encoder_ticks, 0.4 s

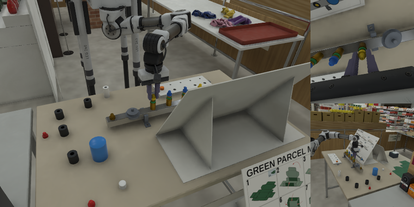R joints -56 101 85 105 79 92 131, 726 25 964, 0 0 -100, -1 -100 0, 19. Torso joints 620. Base. Camera 1413 -265 1482, -73 32 -60, 39 92 2
1406,3193,3018,3245,2945,3092,3540,19,620,0,0,2048

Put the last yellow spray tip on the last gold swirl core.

1406,3191,3020,3246,2947,3091,3540,33,620,0,0,2048
